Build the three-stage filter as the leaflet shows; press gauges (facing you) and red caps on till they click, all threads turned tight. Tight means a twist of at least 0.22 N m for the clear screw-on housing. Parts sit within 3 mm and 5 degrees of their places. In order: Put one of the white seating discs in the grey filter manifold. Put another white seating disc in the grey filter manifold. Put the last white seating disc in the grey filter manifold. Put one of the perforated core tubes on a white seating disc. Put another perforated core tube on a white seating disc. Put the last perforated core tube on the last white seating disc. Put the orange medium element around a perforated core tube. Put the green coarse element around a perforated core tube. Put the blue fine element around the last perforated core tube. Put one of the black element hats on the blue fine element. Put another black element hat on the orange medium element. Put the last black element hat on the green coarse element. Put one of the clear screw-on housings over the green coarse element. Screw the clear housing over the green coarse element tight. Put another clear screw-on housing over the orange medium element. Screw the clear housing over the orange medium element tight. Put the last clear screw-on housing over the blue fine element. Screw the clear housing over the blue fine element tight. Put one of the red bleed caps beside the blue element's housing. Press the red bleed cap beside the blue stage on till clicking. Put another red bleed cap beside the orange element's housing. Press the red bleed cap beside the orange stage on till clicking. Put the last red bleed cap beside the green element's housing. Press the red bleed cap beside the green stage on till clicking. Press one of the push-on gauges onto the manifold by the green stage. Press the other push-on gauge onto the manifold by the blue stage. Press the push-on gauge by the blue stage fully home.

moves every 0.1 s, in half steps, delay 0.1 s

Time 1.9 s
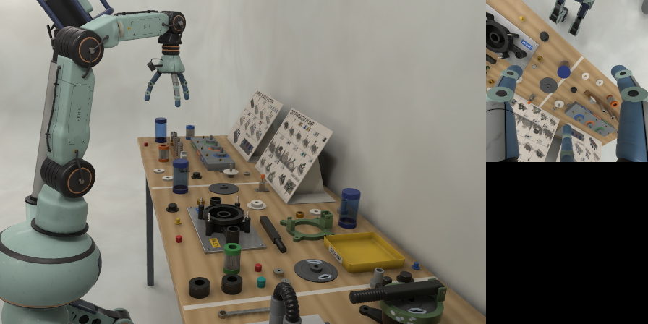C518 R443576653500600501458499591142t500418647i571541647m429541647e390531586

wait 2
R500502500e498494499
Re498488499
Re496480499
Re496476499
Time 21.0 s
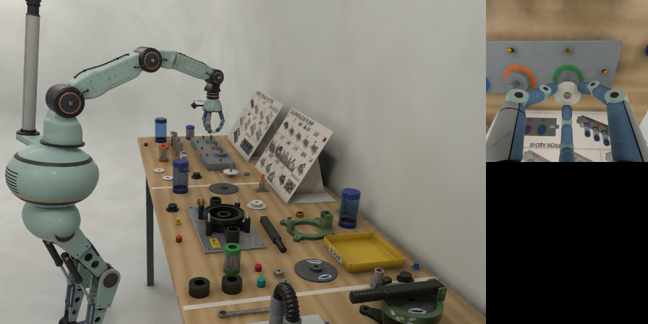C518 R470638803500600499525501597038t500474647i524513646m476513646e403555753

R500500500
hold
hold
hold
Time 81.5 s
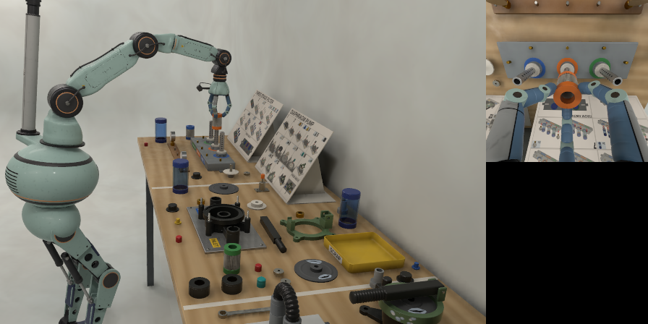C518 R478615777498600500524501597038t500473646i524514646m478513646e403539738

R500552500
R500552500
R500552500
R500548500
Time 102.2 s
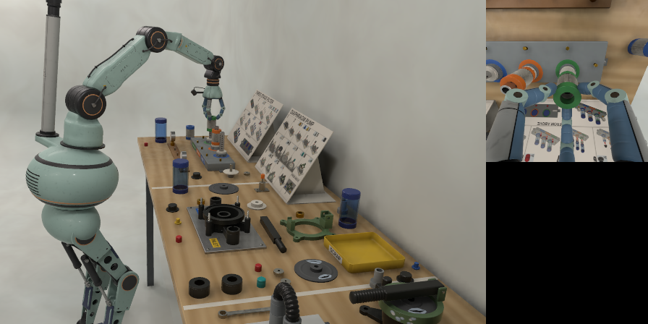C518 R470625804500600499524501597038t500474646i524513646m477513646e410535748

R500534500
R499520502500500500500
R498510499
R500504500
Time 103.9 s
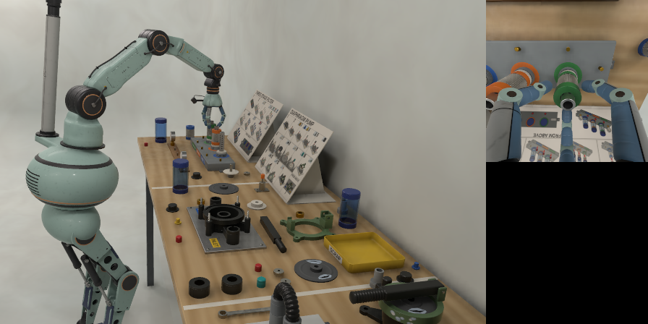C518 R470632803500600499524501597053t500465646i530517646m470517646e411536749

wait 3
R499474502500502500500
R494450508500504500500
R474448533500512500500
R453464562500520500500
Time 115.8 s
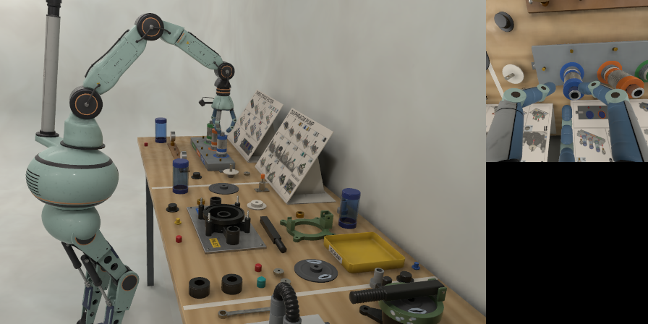C518 R483621742500600500533500595036t500474645i522513645m478513645e410518719

R471486400500524500500t500510497i487492495m513493495
R471496397499524502500t500494503i508504504m493504504
R474500397499524502500i508504503m493504503
R474502397499524502500
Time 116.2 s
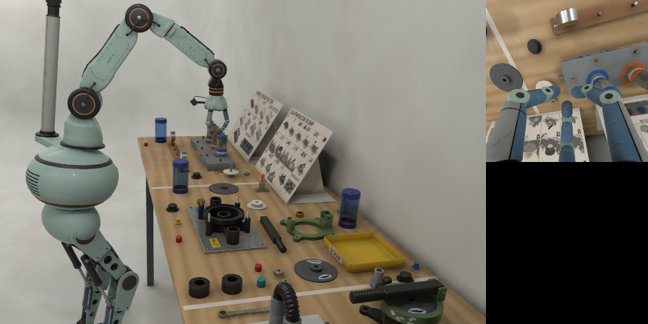C518 R477620719500600501549499587031t500475646i520511646m481511645e403512710

R471504397499524502500
R471504397497524500500
R472504398498524499500
R472504398500524500500
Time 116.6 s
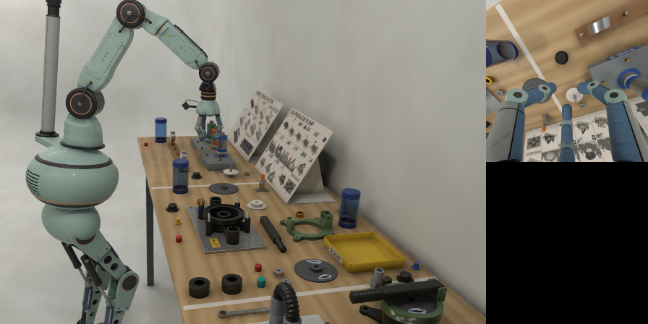C518 R471621697500600501564499576039t500472647i524513647m477514646e399509703

R471504397499524502500
R471504397497524500500
R472504396497526500500
R472504396499526502500
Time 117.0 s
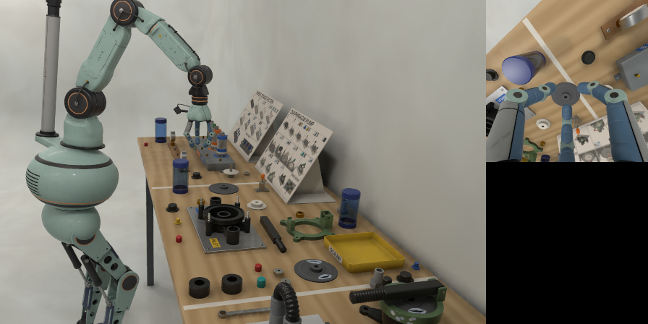C518 R464622674500600501578499563039t500472647i524514647m477514646e397508696

R472504398499524502500
R472504398497524500500
R474506397497524500500
R474508397497524500500
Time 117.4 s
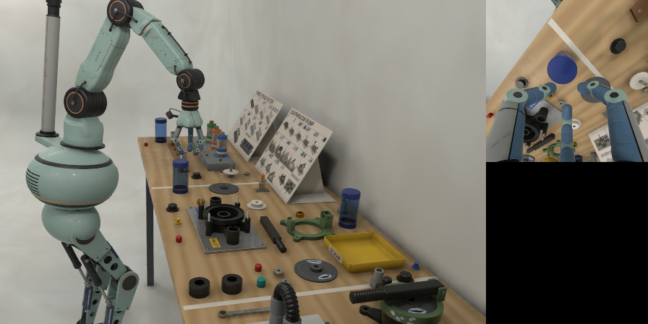C518 R459622654500600501587499549039t500472647i524514647m477514646e398508689

R472512396499524502500
R472520398500524500500
R473532404498524499500
R476548411497524500500
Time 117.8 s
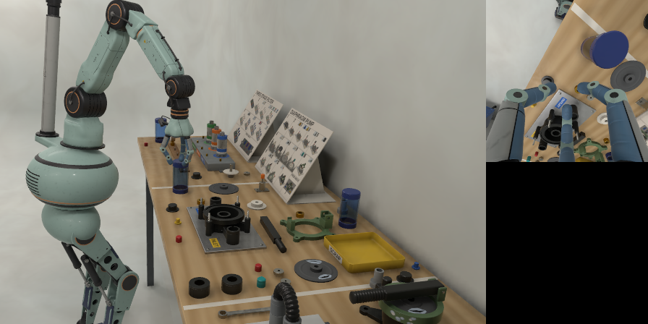C518 R452627629500600501595499531039t500472647i524514647m477514646e400512675

R481564424497524500500
R488576449497522500500
R493576473497518500500
R498556489498510499500
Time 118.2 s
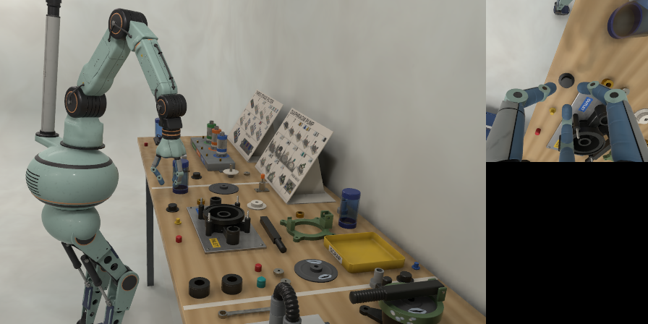C518 R449642617500600500599500515039t500472647i524514647m477514646e406520664

R500532497500504500500
R500514500
R499506502
hold
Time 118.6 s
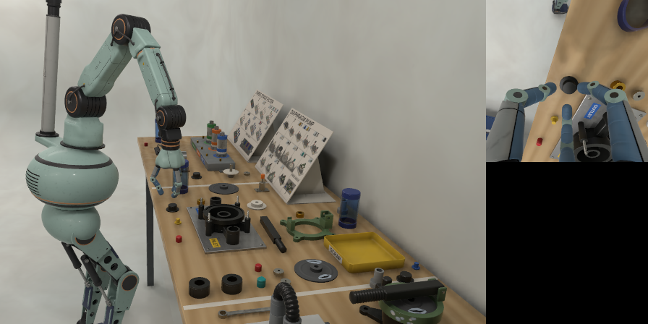C518 R449647617500600501599500513039t500472647i524514647m477514646e408522662

hold
hold
R508516496500512500500
R516532492500522500500
R514544491498524499500
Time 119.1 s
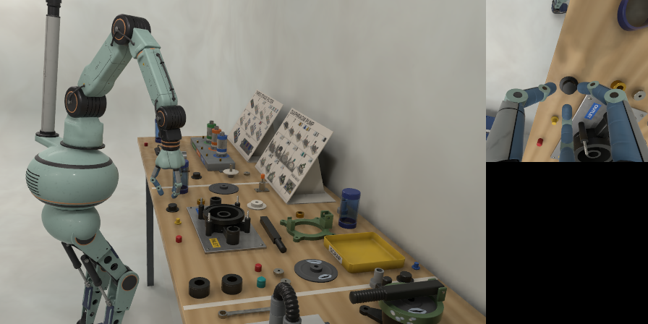C518 R450649616500600501600500507039t500472647i524514647m477514646e410525660

R506544495498518499500
R500534500500510500500
R500518500
R500510500
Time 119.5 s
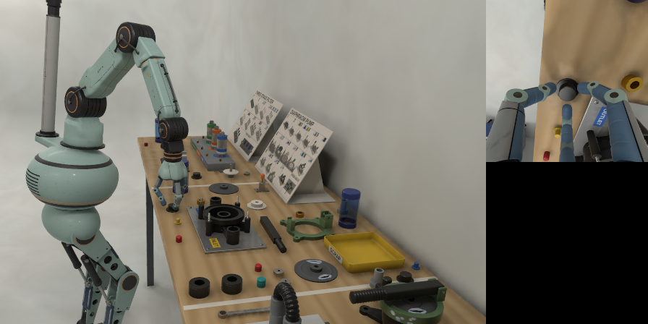C518 R451657615500600500600500496039t500472647i524514647m477514646e413529658

hold
hold
R502500501
hold
R500500500
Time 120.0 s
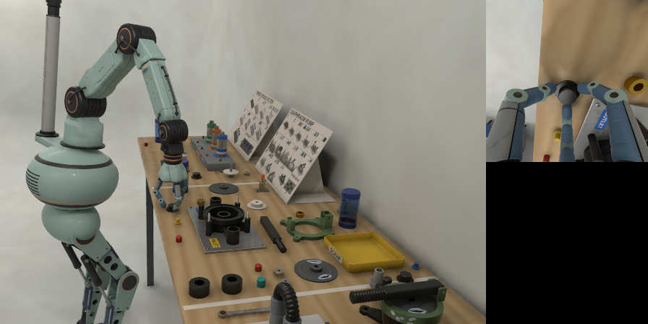C518 R451658615500600500600500496039t500472647i524514647m477514646e414529657

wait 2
Rt500506500i496498500m504498500
hold
Rt500506500i495498500m504498500
Rt500506500i495498500m504498500
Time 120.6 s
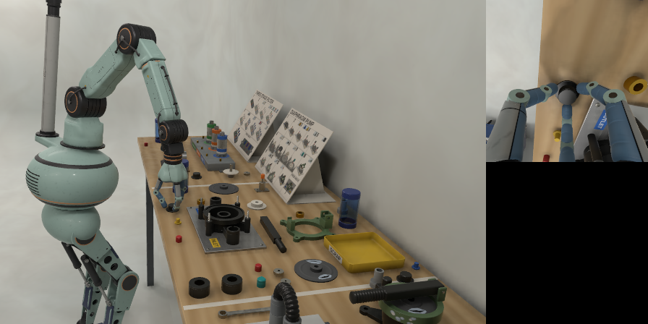C518 R451658615500600500600500496031t500477647i521512647m479512646e414529658

Rt500506500i496497500m504498500
Rt500501500i499499500m500499500
Rt500503498i495497498m504497498
Rt500507496i491494495m509494495
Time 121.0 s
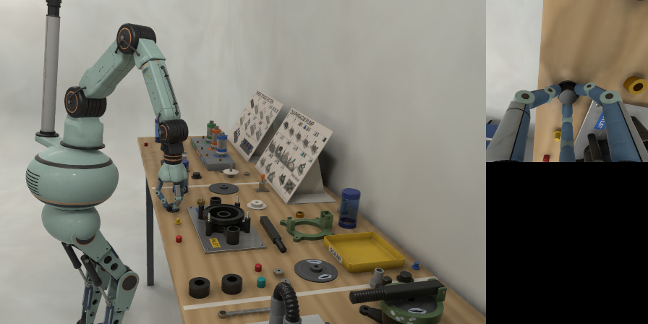C518 R451658615500600500600500496028t500480648i519511647m480512647e414529658

Rt500510495i488493494m512493494
Rt500509496m511494495
hold
hold
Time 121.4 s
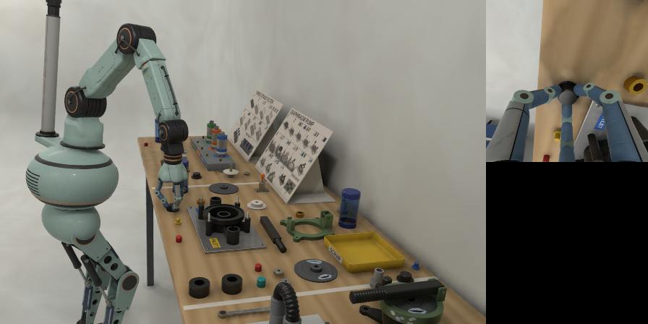C518 R451658615500600500600500496025t500481646i518510646m481511646e414529658

R500474500500498500500
R502446501500494500500
R501422508500486500500
R503408517500480500500
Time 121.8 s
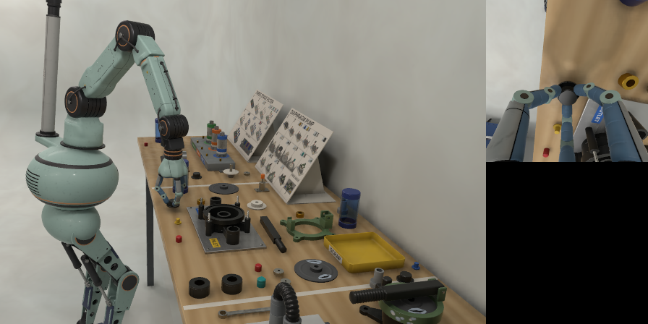C518 R451650616500600500600500500025t500481646i518510646m481511646e410524661

R508404530500476500500
R511410545502474501500
R515420561502474501500
R519434573500476500500
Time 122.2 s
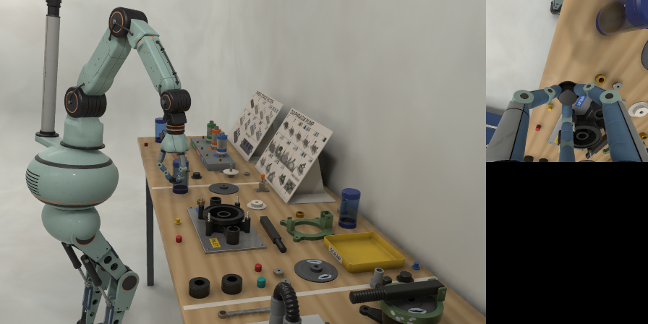C518 R453630623500600500598500518025t500481646i518510646m481511646e402514673

R522448585500474500500
R523462594502474501500
R525476598502476501500
R526484600502476501500t500507497i488495495
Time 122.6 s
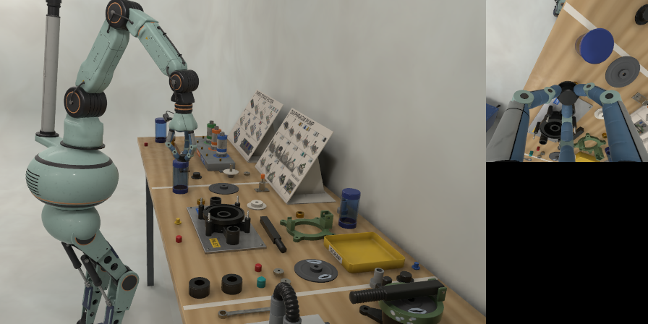C518 R457620640500600499594500534025t500481646i518510646m481511646e398510682

R526488600502474501500
R526490600502474501500
R526492600503474500500
R526492600501476498500
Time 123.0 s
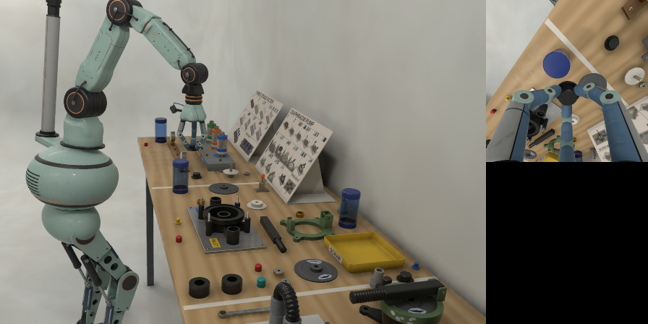C518 R463617662499600499586501552025t500481646i518511646m481511646e397507692

R526490600501476498500
R526490600503474500500
R524492599502474501500m512496495
R526492600502476501500
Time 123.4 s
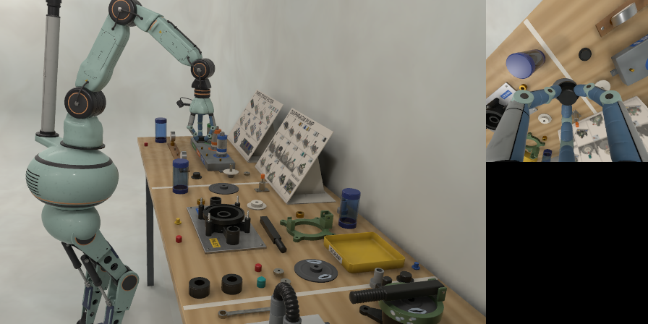C518 R469615684500600500574500567025t500481646i518511646m481510646e396507699

R526492600503476500500
R526492600503474500500
R527492599501474498500
R526492600501474498500
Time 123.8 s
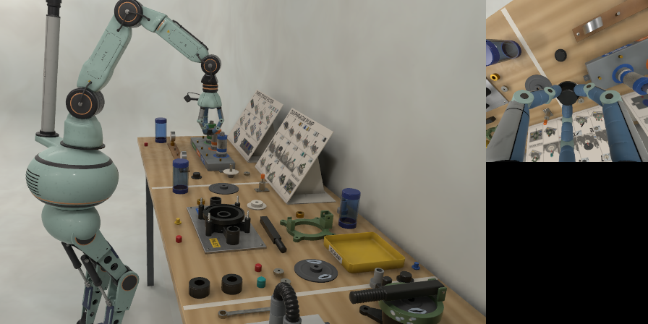C518 R475613709500600500558500581025t500481646i518511646m482511646e399509708

R526494600502476501500
R526494600502476501500
R526498600501476498500
R526504600501474498500
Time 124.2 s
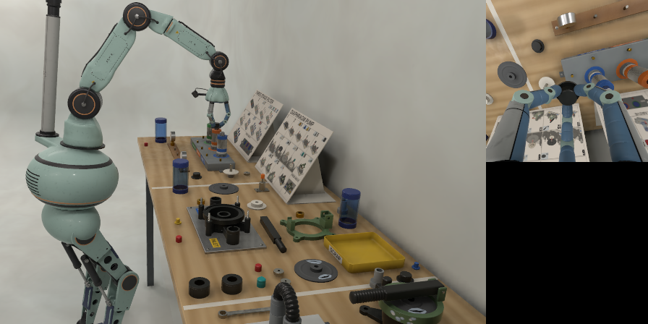C518 R481612731499600499542501591025t500481646i518511646m482511646e404514715

R523514591503476500500
R520524574503480500500
R513530544501486498500
R504532518
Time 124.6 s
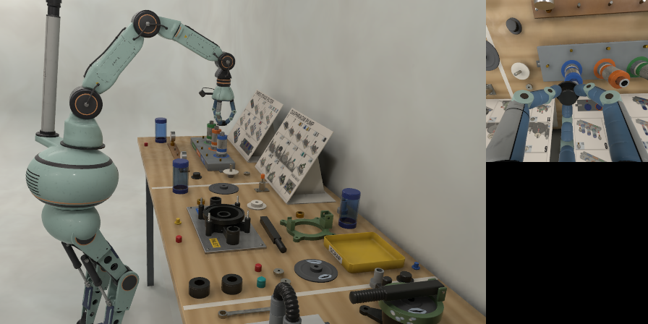C518 R485615750500600500526500597025t500481646i518511646m482511646e410520722

R499524504502498501500
R500518500
R501510498
R500506500501500498500
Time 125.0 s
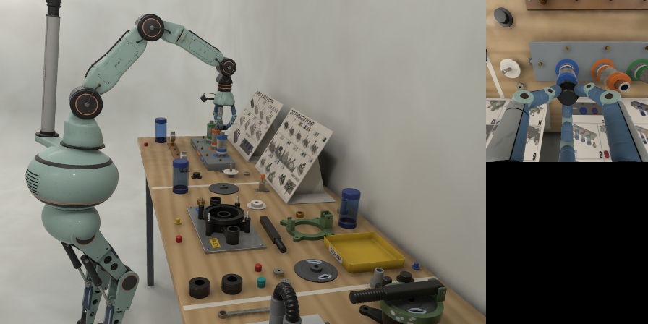C518 R485620751499600500524500597025t500481646i518511646m482511646e412521723

R500502500
hold
hold
R500502500
hold
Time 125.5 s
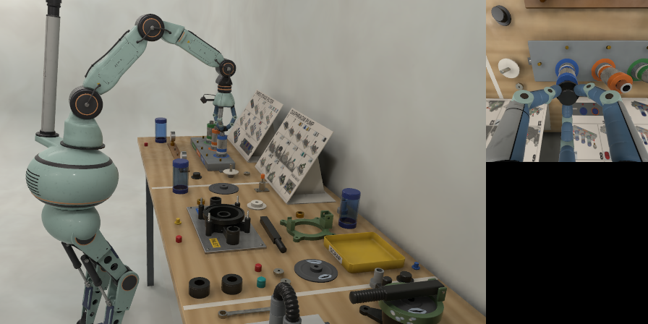C518 R486621751500600501524499597025t500481646i518511646m482511646e412521723

R500500500
hold
hold
R500508497499500502500
R498518496500500503500
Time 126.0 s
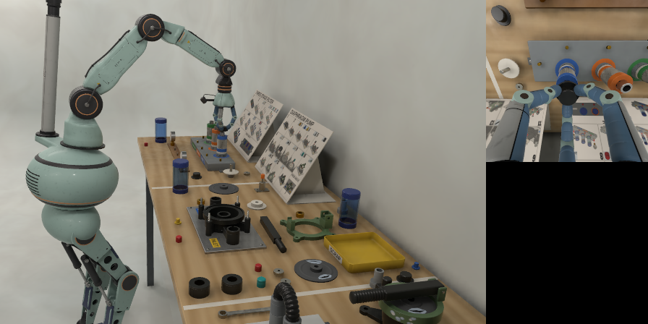C518 R485622750500600500524500597025t500481646i518511646m482511646e412522723

R500524497
R498522499
R500516500i487495494
R499510502
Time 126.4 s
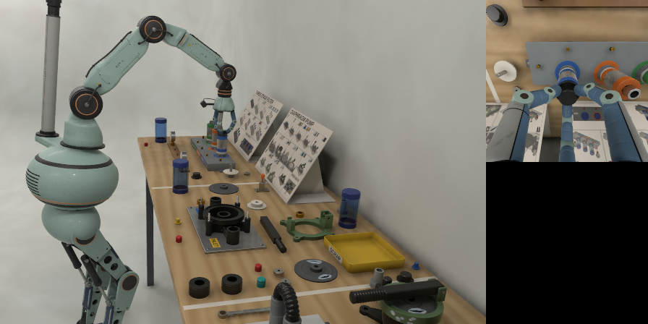C518 R485626750499600501524500597025t500481646i518511646m482511646e414523723

R500506500
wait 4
R500500500t500503499i494497498m506498498
R500498500t500499500i499500500m501500500
Rt500498500i502501500m498501500
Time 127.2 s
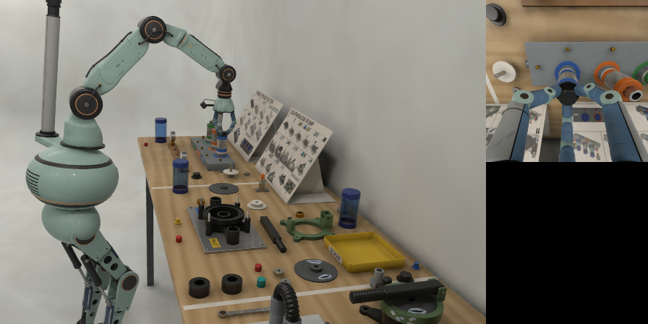C518 R485626750499600501524500597027t500480646i519512647m481512646e414523723

Rt500496500i503502500m497502500
Rt500493500i505503500m495503500
Rm495503500
Ri503501500m498501500
hold
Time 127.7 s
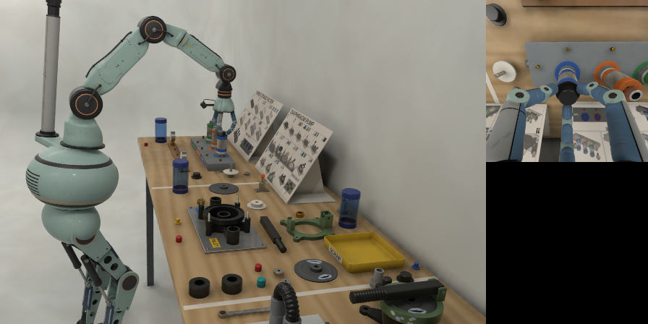C518 R485626750499600501524500597039t500474646i523514647m476514646e414523723

R500496500
R498474499
R496452492
R482458460500504500500
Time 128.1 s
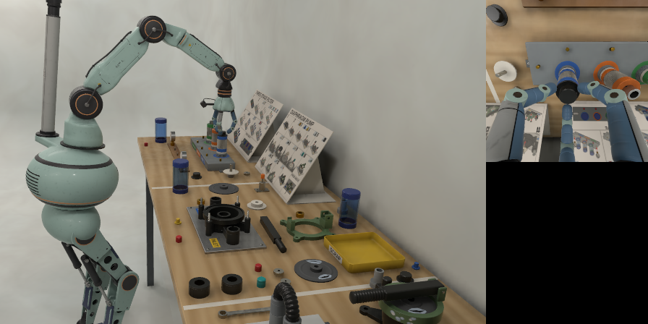C518 R485622750499600501524500597039t500473646i524514647m476514646e412521722

R470476426500506500500
R463496409500506500500
R459512403500506500500
R459524406499506502500
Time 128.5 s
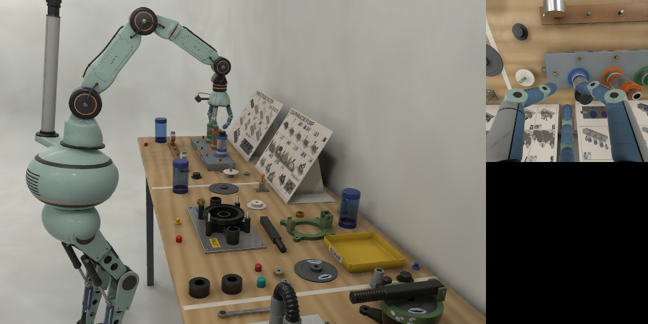C518 R478619734500600501528499596039t500473646i524514647m476514646e404513714

R459530406497506500500
R460536409497506500500
R461542410498508499500
R466554418500508500500
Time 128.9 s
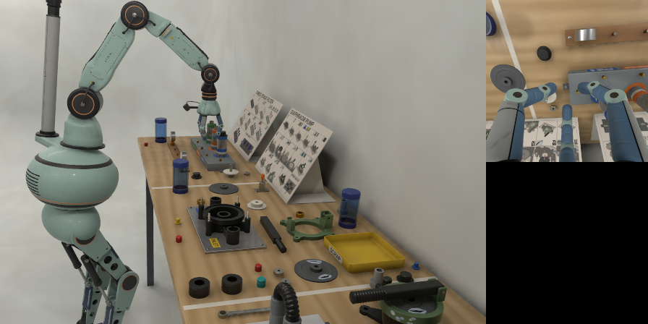C518 R469626713500600501533499594039t500473646i524514647m476514646e401510708

R470564429499506502500
R478574449497506500500
R487574471
R494554488498502499500
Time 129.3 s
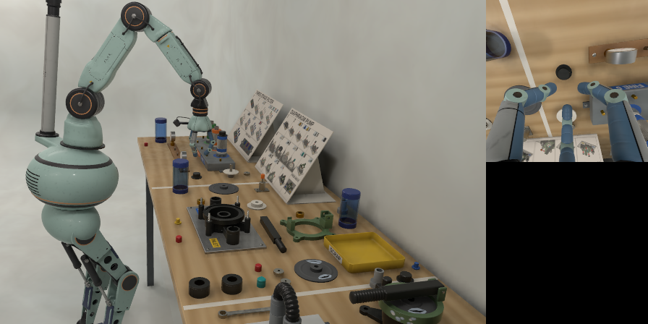C518 R464638700500600501537499593039t500473646i524514647m476514646e405512705

R498530499
R499512502
R500506500
hold
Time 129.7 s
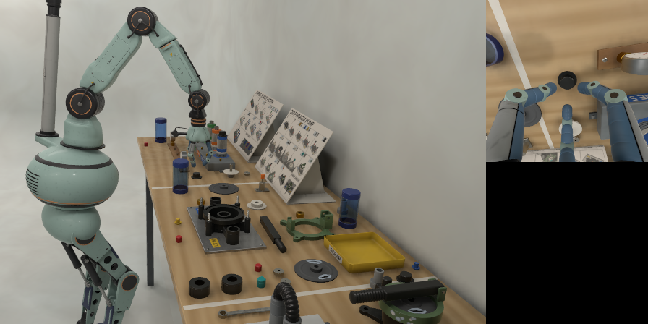C518 R463647699500600500538500593039t500473646i524514647m476514646e410516704

hold
hold
R500518500
R500536500
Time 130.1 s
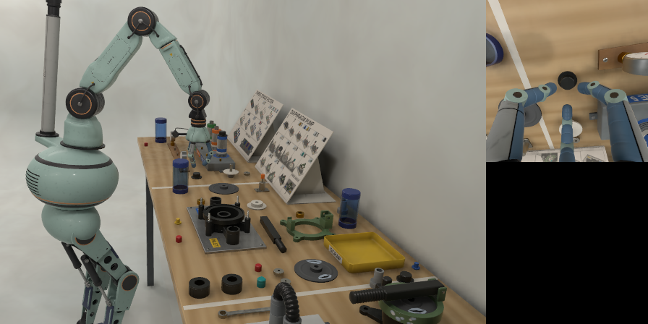C518 R463648699500600500538500593039t500473646i524514647m476514646e411516704

R500544500
R500542500
R499532502
R499518502
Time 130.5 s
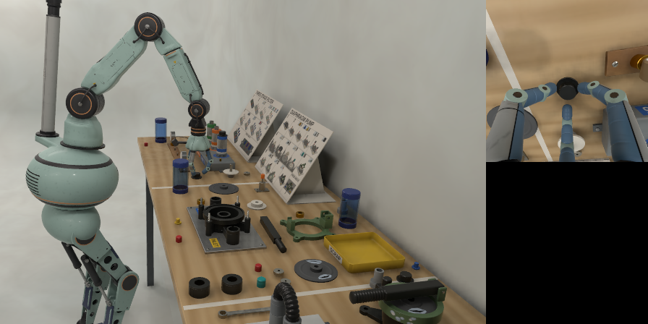C518 R464656699500600500538500593039t500473646i524514647m476514646e416520704

R500510500
hold
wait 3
Rt500505500i495497500m503498500
hold
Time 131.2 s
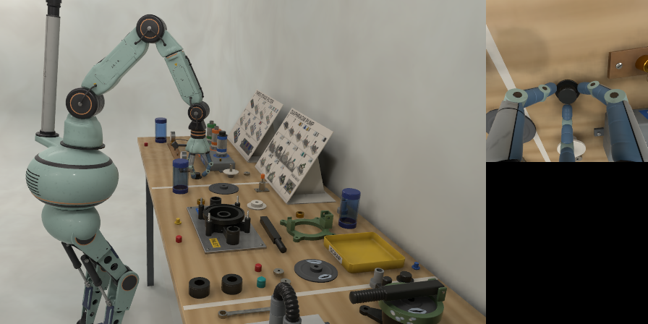C518 R464658699500600500538500593039t500473646i524514647m476514646e418522704

Rm503498500
Rt500505500i495497500m504498500
Ri495497500m504498500
Rt500505500i495497500m504498500
